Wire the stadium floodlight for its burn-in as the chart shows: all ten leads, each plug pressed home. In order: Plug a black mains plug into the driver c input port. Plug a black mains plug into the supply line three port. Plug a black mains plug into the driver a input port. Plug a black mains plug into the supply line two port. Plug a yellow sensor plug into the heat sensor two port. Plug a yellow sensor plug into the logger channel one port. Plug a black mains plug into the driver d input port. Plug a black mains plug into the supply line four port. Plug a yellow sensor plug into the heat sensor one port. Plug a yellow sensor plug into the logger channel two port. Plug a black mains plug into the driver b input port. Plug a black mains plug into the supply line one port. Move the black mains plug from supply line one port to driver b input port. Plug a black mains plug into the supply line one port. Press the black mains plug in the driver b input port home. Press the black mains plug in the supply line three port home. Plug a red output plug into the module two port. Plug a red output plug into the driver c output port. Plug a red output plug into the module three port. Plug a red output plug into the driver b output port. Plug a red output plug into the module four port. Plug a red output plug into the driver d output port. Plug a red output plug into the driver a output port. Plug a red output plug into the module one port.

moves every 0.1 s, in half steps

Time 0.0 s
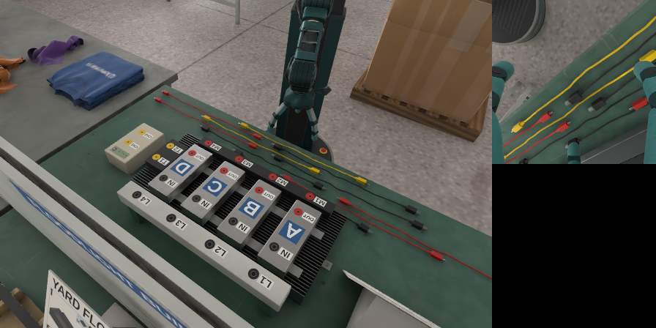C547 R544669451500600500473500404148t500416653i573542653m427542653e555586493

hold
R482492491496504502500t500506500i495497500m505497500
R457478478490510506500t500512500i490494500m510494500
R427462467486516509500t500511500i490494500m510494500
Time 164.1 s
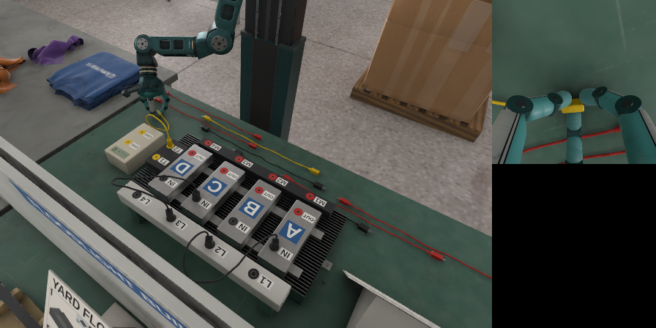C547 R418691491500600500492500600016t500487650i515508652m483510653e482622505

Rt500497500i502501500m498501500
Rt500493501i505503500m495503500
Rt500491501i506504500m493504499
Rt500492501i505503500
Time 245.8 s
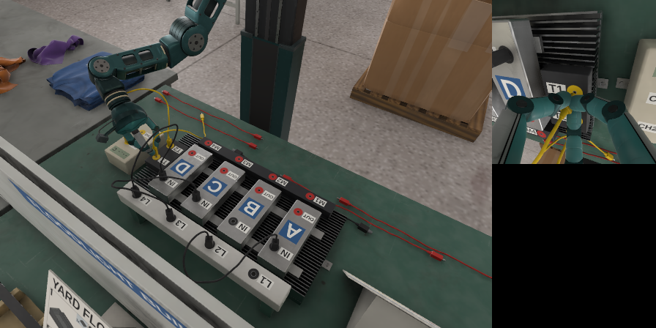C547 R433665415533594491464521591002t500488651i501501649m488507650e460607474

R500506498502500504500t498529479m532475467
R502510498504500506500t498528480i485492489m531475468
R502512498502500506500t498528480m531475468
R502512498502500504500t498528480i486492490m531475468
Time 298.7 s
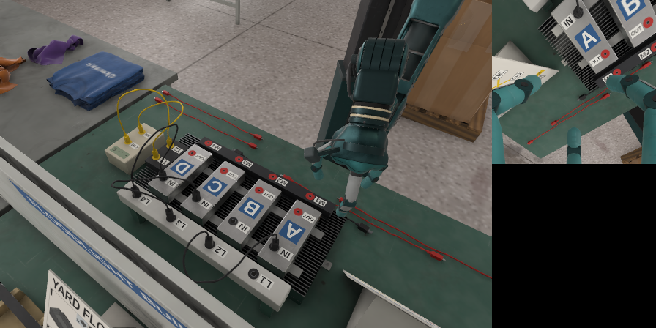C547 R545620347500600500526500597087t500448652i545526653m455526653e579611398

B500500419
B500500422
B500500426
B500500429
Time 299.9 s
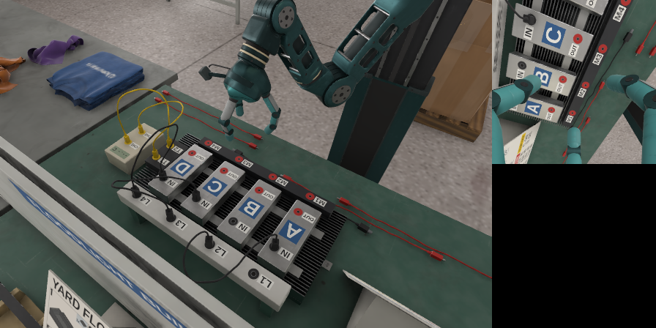C547 R501620393500600500570500571087t500448652i545526653m455526653e556611421

B500500484
R500500498 B500500491
hold
hold
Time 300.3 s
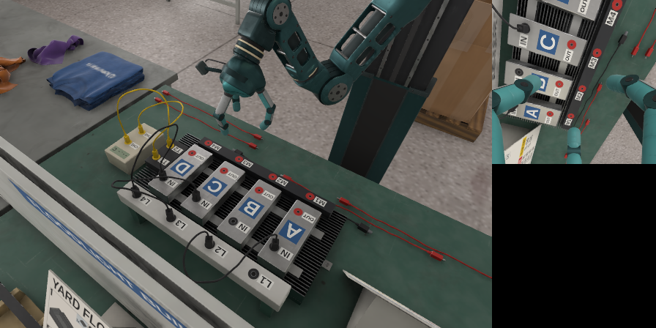C547 R500620396500600500573500569087t500448652i545526653m455526653e555611422

hold
R507524518508494506500t500506500i495497500m505497500
R513548537514488513500t500511500i490494500m510494500
R514562549517484519500t500512500i490494500m510494500
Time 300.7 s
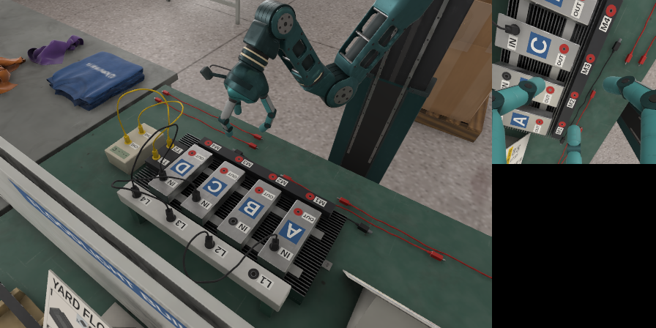C547 R501627401494600506569500573073t500455653i539522653m461523653e560614424

R510564552521484519500t500512500i489494500m511494500
R510566550523482519500t500512500i489494500m511494500
R510570548523480517500t500512500i489493500m511494500
R512570547523478515500t500512500i488493500m511494500
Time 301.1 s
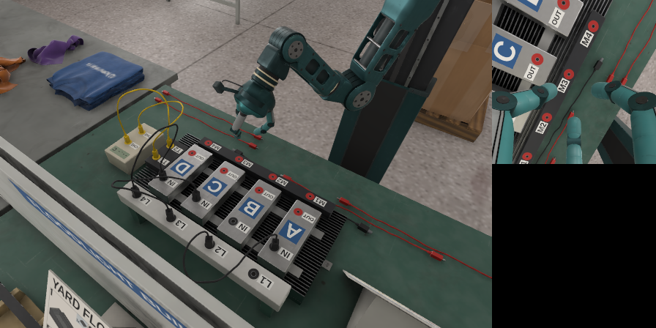C547 R502641411480596520558496581045t500470653i526515653m473516653e575621430

R514570549526478513500t500503499i495497498m504498498
R520568549526478511500t500513495i483490492m517490493
R524566551526476511500t500504500i497498500m504498500
R522562553526478511500t500502502m501499502
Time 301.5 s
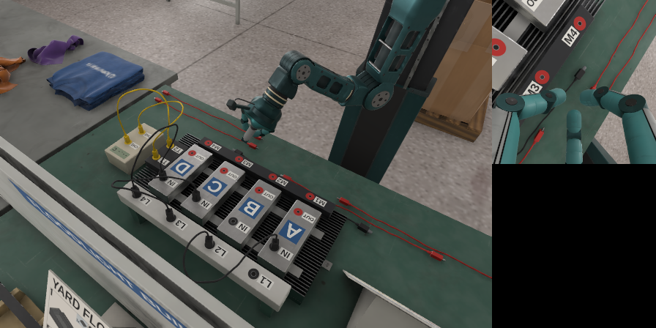C547 R506654422467589532545484588022t500480651i516509650m483510650e590624435

R518560557528480511500t500500501i499500501m501499501
R512560555528482511500t500515493i482489490m518489490
R506562552526484511500t500501500i501501500m499500500
R496566544525484515500t500496502m495503503
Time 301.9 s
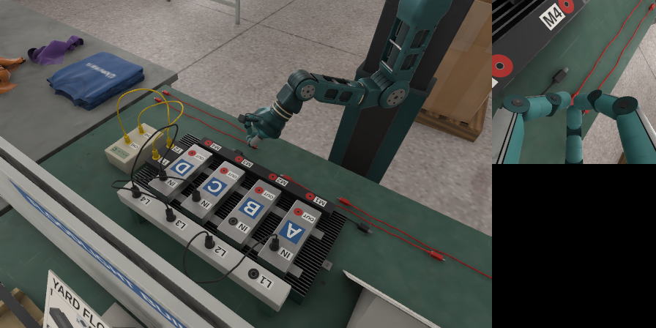C547 R507667434456578544536471589010t500485650i510506648m489506648e602624438

R489568530525482517500
R486568509523482519500
R484564495517482517500i502501501
R486552491510486512500
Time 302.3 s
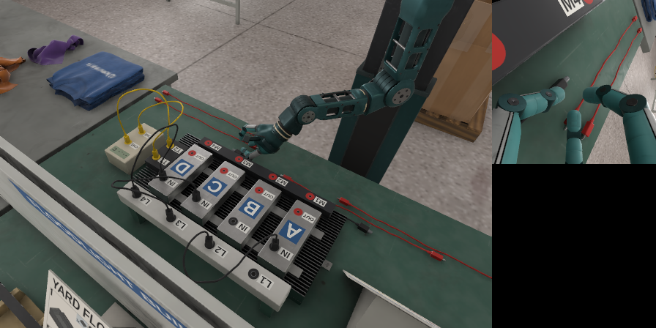C547 R504679436443566548530462588026t500478652i518511652m482511653e606624439

R486538495506492508500
R492522498502496504500
hold
hold
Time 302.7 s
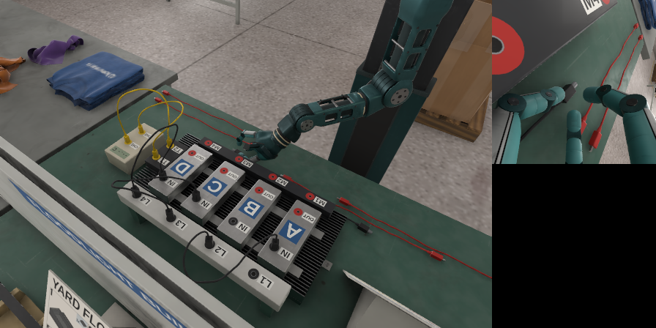C547 R502684436438563547528461588027t500478652i519511652m482511653e605624438

hold
R496510504502502502500
R490520506504504504500
R488526508504504506500
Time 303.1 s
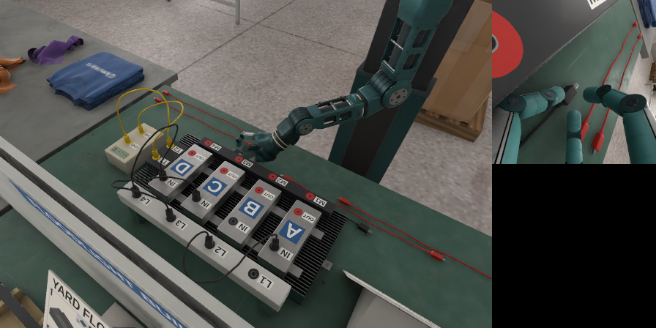C547 R501687436438561549530460587027t500478652i519511652m482511653e604624438

R488526508504502506500
R492524508504502504500
R494518504502502504500
R498512502
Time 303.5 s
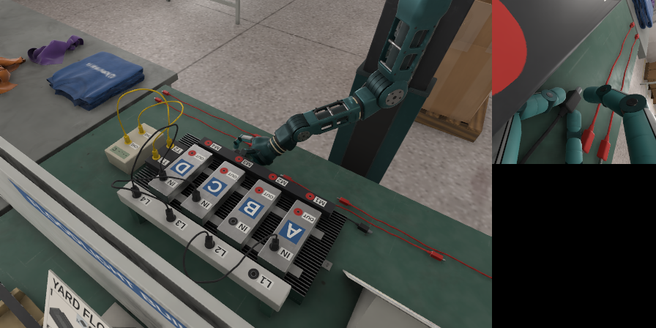C547 R499690438436557552533460585025t500480652i519511652m482510652e601624437

Rt500501501i498499500m502499500
Rt500503500i496498500m504498500
Rt500504500
Rt500504500i496498500m503498500
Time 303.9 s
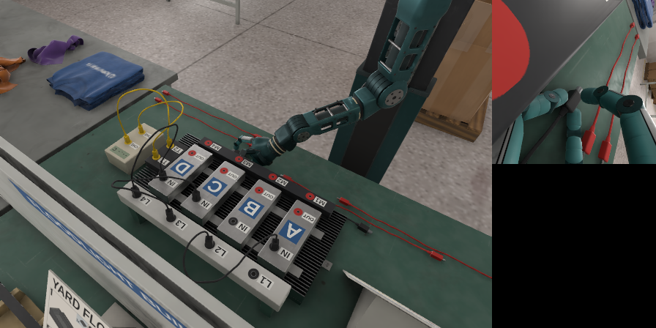C547 R499690437436557551533460585018t500483652i516509652m485509652e601624437

Rt500498501i496498500m499501501
Ri496498500
Ri496498500
Ri496497500
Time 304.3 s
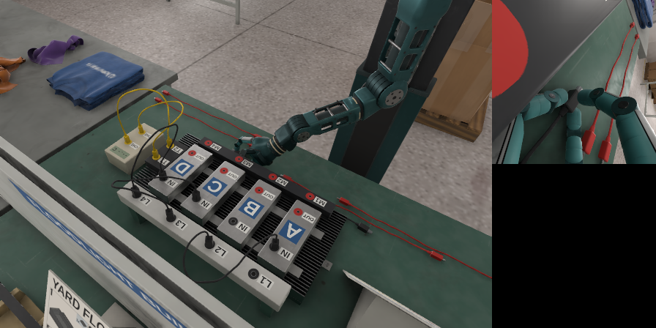C547 R499690438436557551533460585015t500483652i511507653m485509652e601624437

Ri496497500
Ri495497500
Ri495497500
Rt500499500i497498499m499500500
Rt500502499i496498497m504498498
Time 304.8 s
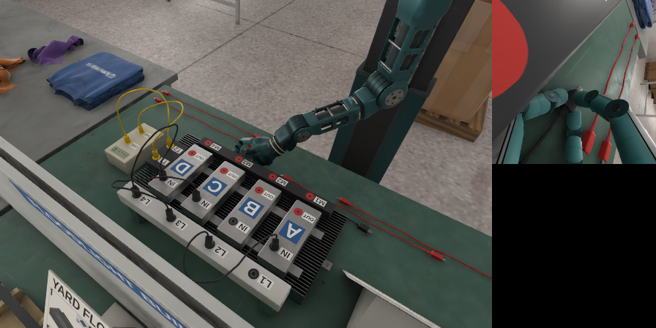C547 R499690438436557551533460585012t500483651i507504653m485508652e601624437

Rt500506498i492495494m508495496
R502506502t500508497i490494493m511494495
R504500500
R508492496
R512482492
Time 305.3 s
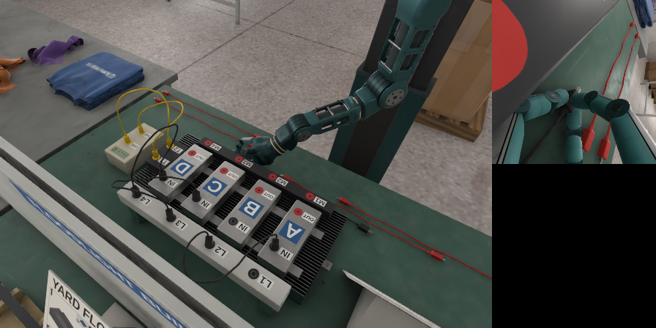C547 R500689437437558551533460585008t500483652i504502650m486508652e602624438

R514472489t500506498i494497497m508495496
R517468485t500505498i499500500m506496497
R517472487m506495497
R508482492502500500500m506495497
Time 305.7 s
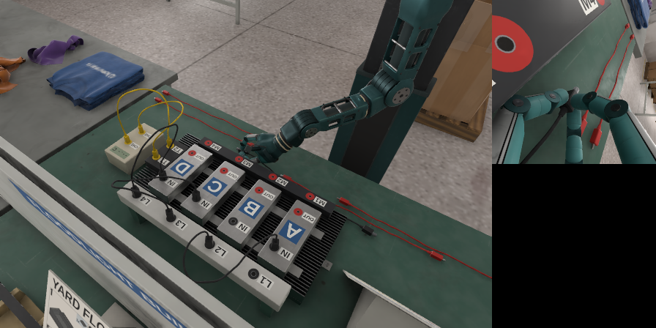C547 R503683435436558551533460586008t500483652i504502651m486508652e606624439

Rm506495496
R500498500m506494496
Rm506494496
Ri500499500m506494497
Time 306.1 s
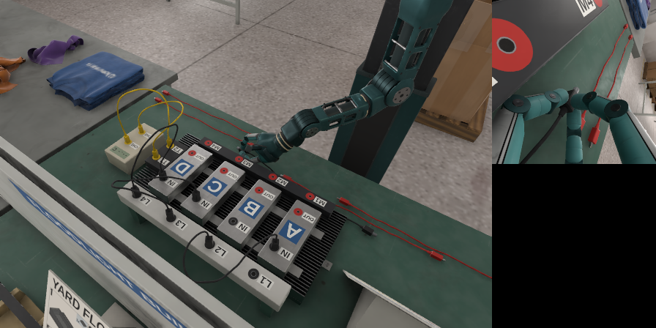C547 R503683435437557552533459585008t500483652i504502651m486508652e606624439

Rt500507497i498498499m508493496
Rt500512494i492495495m514489491
Rt500515492i488493492m517487488
Rm517487488
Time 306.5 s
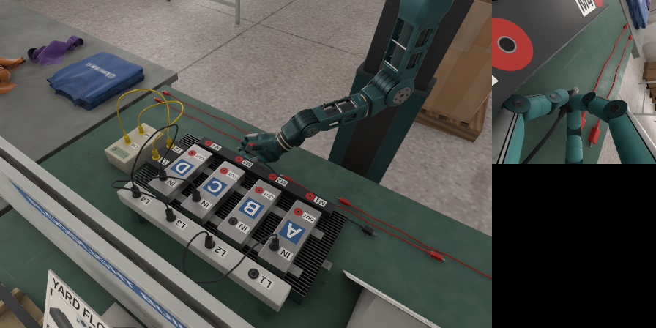C547 R503683435437557552533459585006t500484651i503502650m487508651e606624439

Ri490493493m517487488
Rm516486488
Rt499515492i490494493m516486488
Rt499515492m516486488
Rt499515492i491494493m516486488
R500498500500502498500t499515492i491494494m516485488
R506482506498506492500t499515492i491494494m516485488
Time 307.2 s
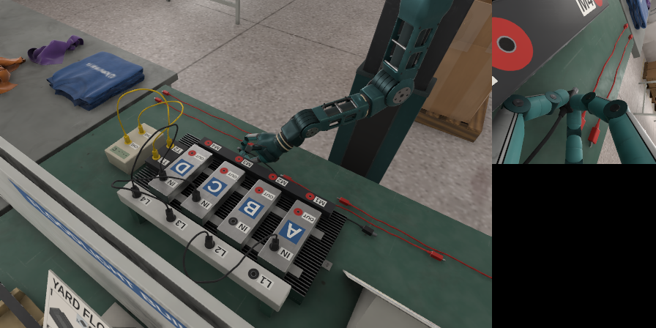C547 R503683435437558552533459585006t500484651i503502650m487507651e606624439

R513458515499510484500t499515492i491494494m516485488
R519430529499516480500t499515492i491494494m516485488
R516408543499520482500t499516491i490493493m517484486
R512392555500522488500t499519489i488492491m520482484
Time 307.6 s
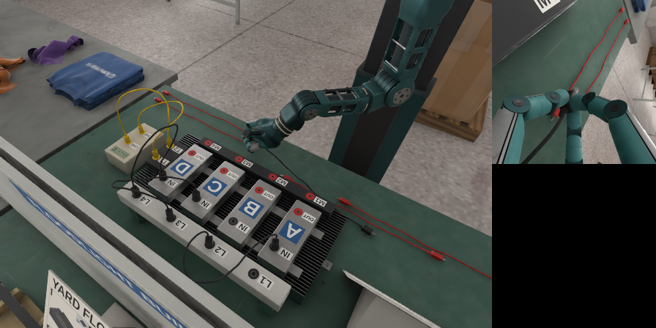C547 R507673439448564556535456583006t500484651i503502650m487507651e606624439

R505386564502524492500t499521488i486491490m522481482
R503388570502524498500t499522487i485490488m523480480
R501390572502524504500t499522487i485490489m523480480
R505392574504526508500t499522487i486491489m523480480
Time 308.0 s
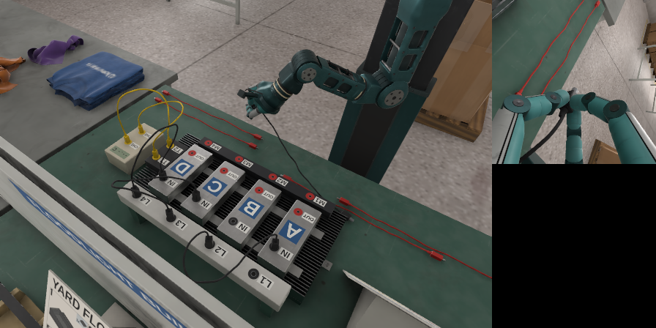C547 R508647454460566564548455576006t500484651i503502650m487507651e601624437

R505392576504526510500t499522487i486491490m523480480
R507392574501528514500t499522487i486491490m523480480
R506394560495528516500t499522487i487491490m523480480
R490416510481522515500t499522487i487491491m523480480
